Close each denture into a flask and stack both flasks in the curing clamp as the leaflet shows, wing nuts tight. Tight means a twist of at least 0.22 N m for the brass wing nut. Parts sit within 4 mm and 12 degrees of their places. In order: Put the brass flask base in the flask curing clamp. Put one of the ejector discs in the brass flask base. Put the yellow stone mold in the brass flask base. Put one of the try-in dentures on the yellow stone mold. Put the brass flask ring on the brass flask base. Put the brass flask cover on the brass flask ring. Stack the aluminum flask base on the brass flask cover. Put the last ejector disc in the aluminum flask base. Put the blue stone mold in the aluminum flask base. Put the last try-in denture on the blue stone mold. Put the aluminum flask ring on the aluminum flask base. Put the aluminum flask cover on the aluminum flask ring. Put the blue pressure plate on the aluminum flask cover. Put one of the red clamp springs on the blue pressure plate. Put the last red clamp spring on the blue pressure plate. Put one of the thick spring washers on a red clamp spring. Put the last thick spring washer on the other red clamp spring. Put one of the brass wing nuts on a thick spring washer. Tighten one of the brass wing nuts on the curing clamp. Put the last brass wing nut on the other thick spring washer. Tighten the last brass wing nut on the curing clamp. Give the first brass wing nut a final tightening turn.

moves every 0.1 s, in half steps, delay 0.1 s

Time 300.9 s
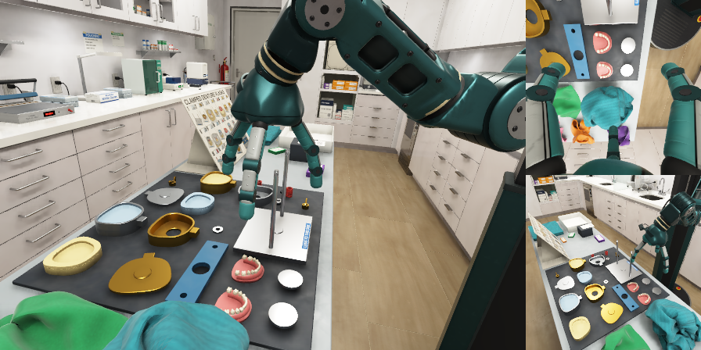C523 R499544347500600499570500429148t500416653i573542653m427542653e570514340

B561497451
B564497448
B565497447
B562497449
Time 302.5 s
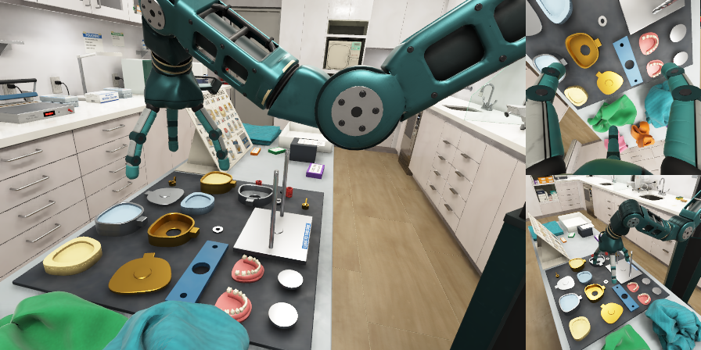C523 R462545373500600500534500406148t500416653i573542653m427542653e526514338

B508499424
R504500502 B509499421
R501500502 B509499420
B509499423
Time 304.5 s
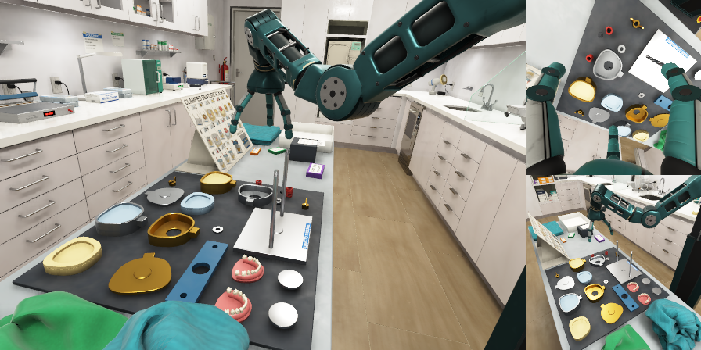C523 R500545441500600500479500402148t500416653i573542653m427542653e535514377

R489518489500492500500t500511500i491495500m509495500
R472530474500488500500t500509503i489493504m511493504
R454536460500484500500t500499500i500500499m500500499
R440540446500482500500t500500499i499499499m501499499
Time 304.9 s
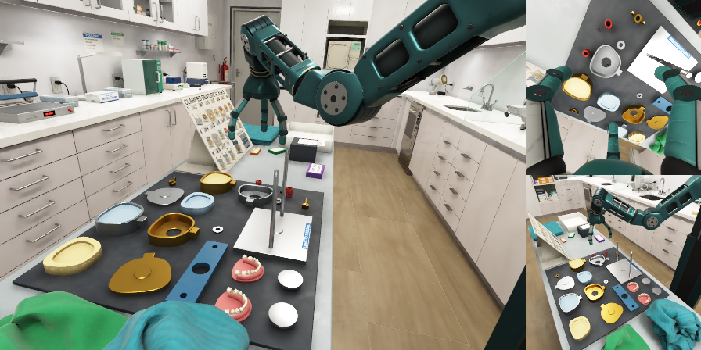C523 R496550437500600500485500401131t500425654i564537654m436537654e535516375

R431540437500480500500t500499498i501501498m499501498
R428540434500480500500t500503499i499499499m501499499
R427536436500482500500t500509502i488493502m512493502
R428536434500482500500t500522502i472484501m528484501
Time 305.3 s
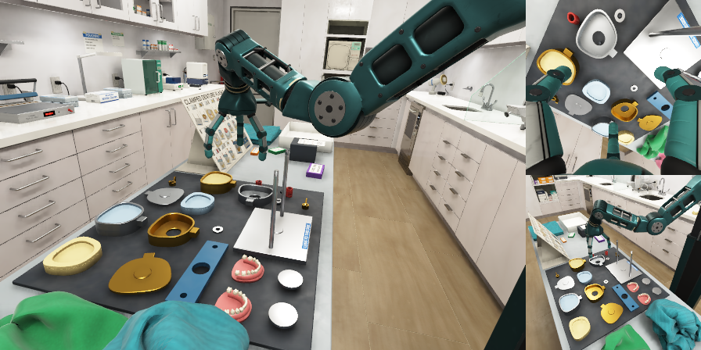C523 R482558425501600500499500400131t500425653i564537653m436537653e531518367

R428536434500482500500t500504501i495497501m505497501
R428536434498482501500t500493498i510506498m490506498
R427536433500480503500
R428536434501480502500
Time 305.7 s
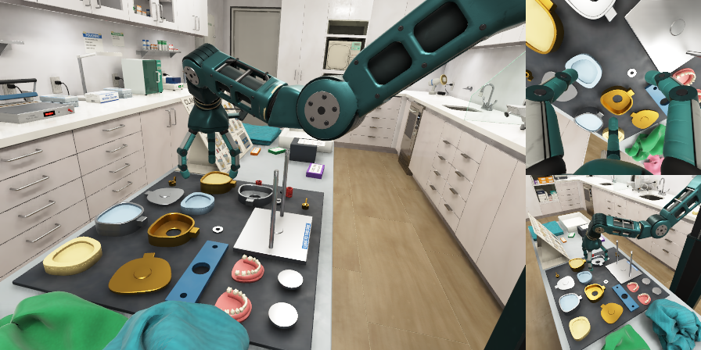C523 R467566411501600499512499401117t500430654i557533654m443533654e525518360

R432534436500482500500
R441528444500484500500
R451522454500486503500
R465516469500490503500
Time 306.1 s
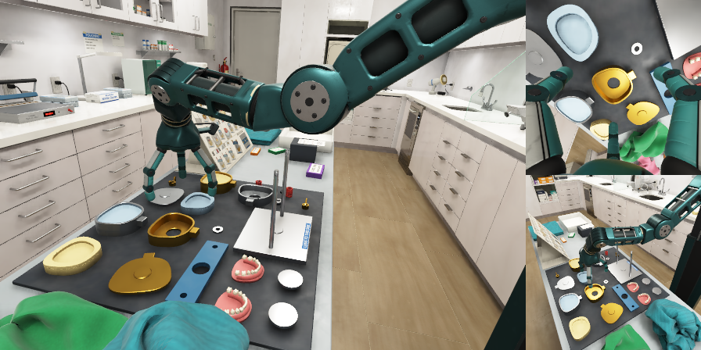C523 R454572398501600500525500403130t500427652i563537652m437537652e518514354

R478510479500494503500
R490506490
R498502497500498500500
hold
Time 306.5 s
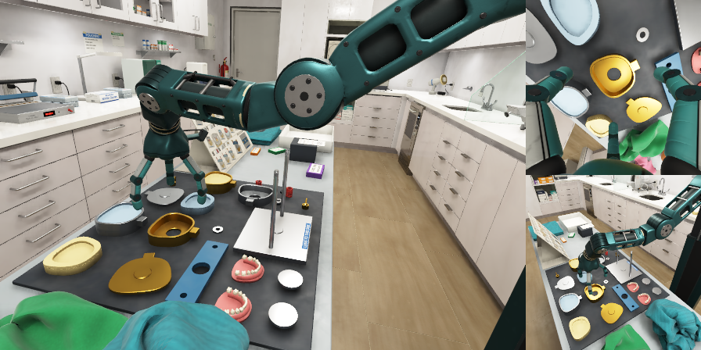C523 R449575394500600500529500404130t500427652i564537652m436537652e515512352

hold
hold
R500504500
R500518500e500518500
R500536500e500536500
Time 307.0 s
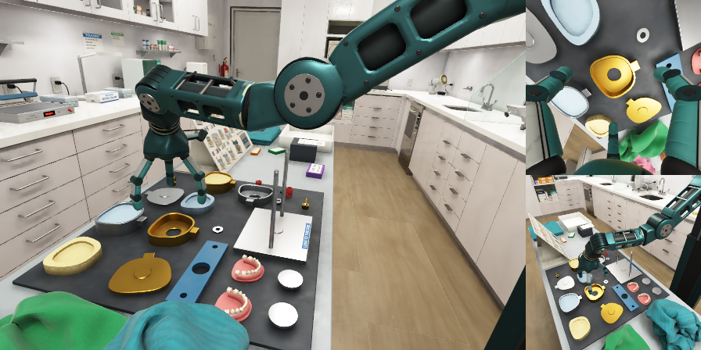C523 R449575394500600500529500404130t500427652i564537652m436537652e515512352

R500548500e500546500
R500550500e500544500
R500548500e500542500
R500538500e500542500
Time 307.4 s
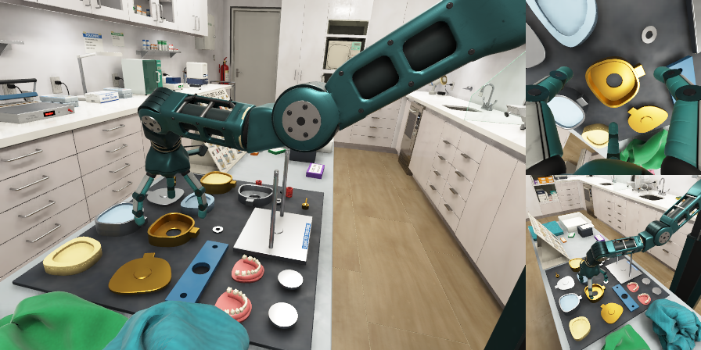C523 R450585394500600500529500404130t500426652i564537652m436537652e515520352

R500520500e500534500
hold
hold
hold
